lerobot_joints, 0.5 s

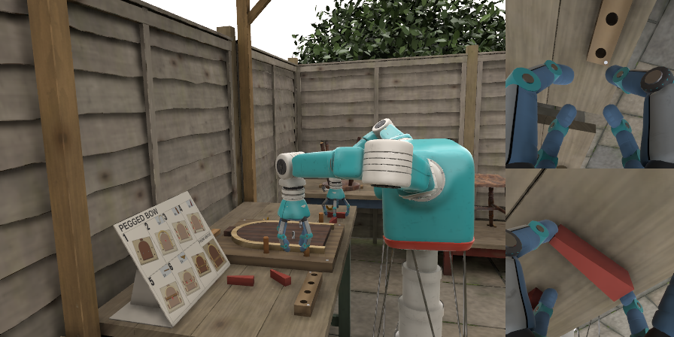R joints 78 98 -109 108 -86 52 20, 347 -519 22, 1 0 -100, -100 -4 -1, 80, tips 0 -44 123, 93 0 110, 0 49 123, -58 0 123. L joints 77 100 -72 125 -77 83 -77, 351 402 184, 0 0 -100, -49 -87 0, 42, tips 0 28 123, 27 0 123, 0 -28 123, -28 0 123. Torso joints 416. Base. Camera 124 1426 557, 31 -94 -15, -95 -31 -4
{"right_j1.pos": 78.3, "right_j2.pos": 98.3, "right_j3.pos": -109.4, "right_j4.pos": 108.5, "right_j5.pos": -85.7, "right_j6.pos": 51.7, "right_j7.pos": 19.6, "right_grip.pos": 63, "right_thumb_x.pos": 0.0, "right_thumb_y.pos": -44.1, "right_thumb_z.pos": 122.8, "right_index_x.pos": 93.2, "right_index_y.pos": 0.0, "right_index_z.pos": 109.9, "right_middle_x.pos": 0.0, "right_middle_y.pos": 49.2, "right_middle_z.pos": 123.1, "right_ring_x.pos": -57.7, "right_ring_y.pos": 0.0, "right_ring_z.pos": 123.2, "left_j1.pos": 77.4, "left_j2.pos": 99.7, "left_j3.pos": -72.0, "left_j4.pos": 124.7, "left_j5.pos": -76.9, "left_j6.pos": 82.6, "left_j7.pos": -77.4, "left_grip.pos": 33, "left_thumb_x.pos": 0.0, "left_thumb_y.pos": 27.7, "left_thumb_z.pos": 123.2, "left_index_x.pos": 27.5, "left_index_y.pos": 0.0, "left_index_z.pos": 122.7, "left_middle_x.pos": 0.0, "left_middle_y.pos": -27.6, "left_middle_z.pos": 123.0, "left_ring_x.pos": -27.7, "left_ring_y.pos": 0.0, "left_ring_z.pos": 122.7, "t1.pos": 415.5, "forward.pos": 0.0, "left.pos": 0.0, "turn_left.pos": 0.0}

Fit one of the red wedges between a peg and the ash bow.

{"right_j1.pos": 83.9, "right_j2.pos": 104.8, "right_j3.pos": -104.0, "right_j4.pos": 111.8, "right_j5.pos": -81.6, "right_j6.pos": 62.8, "right_j7.pos": 16.9, "right_grip.pos": 52, "right_thumb_x.pos": 0.0, "right_thumb_y.pos": -32.7, "right_thumb_z.pos": 121.1, "right_index_x.pos": 96.0, "right_index_y.pos": 0.0, "right_index_z.pos": 107.8, "right_middle_x.pos": 0.0, "right_middle_y.pos": 33.1, "right_middle_z.pos": 121.3, "right_ring_x.pos": -58.1, "right_ring_y.pos": 0.0, "right_ring_z.pos": 123.2, "left_j1.pos": 77.4, "left_j2.pos": 99.7, "left_j3.pos": -72.0, "left_j4.pos": 124.6, "left_j5.pos": -76.9, "left_j6.pos": 82.7, "left_j7.pos": -77.4, "left_grip.pos": 33, "left_thumb_x.pos": 0.0, "left_thumb_y.pos": 27.1, "left_thumb_z.pos": 123.3, "left_index_x.pos": 27.6, "left_index_y.pos": 0.0, "left_index_z.pos": 122.7, "left_middle_x.pos": 0.0, "left_middle_y.pos": -27.7, "left_middle_z.pos": 123.0, "left_ring_x.pos": -27.8, "left_ring_y.pos": 0.0, "left_ring_z.pos": 122.7, "t1.pos": 415.5, "forward.pos": 0.0, "left.pos": 0.0, "turn_left.pos": 0.0}
